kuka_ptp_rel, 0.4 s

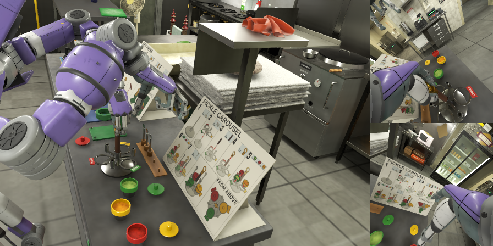R joints 122 46 -62 99 -108 100 -133, 540 -195 364, 0 0 -100, 100 0 0, 96, tips 15 -12 123, 23 106 124, 6 106 125, -10 40 66. L joints 137 46 -116 120 99 -38 2, 434 47 166, 1 0 -100, -38 93 0, 15, tips 16 -32 124, 23 -62 125, 6 -61 124, -10 -44 55. Torso joints 453. Base. Camera 454 -907 748, 19 85 -49, 98 -16 11

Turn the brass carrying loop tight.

R: PTP_REL {A1 -0.12, A2 0.01, A3 -0.05, A4 0.09, A5 -0.04, A6 -0.05, A7 0.08}
L: PTP_REL {A1 -16.28, A2 -5.22, A3 18.45, A4 -17.74, A5 22.22, A6 -25.69, A7 -53.81}
L: GRIP(0.0)
L: SET_thumb({thumb_x -1.0, thumb_y -0.5, thumb_z 0.0})
